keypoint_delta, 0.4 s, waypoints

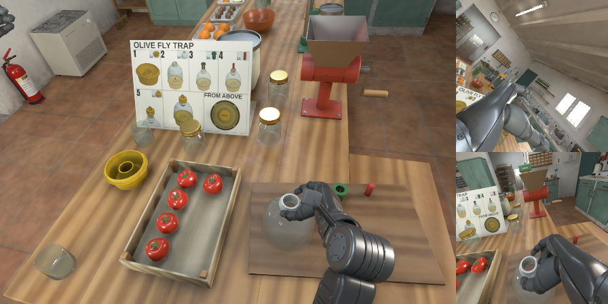R 92 549 339, -58 71 41, 58 0 82, 33, tips 15 14 124, 15 79 126, 6 44 75, -10 40 66, -21 39 59. L -451 176 481, 95 -7 -31, -27 32 -91, 96, tips 15 12 123, 21 -106 124, 4 -106 125, -13 -107 122, -28 -104 102. Camera 681, -7 74 67, 100 10 0

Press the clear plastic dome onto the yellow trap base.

R500500500506499508494499491t500507500i500494500m500500500r500500500l500500500 L500500500
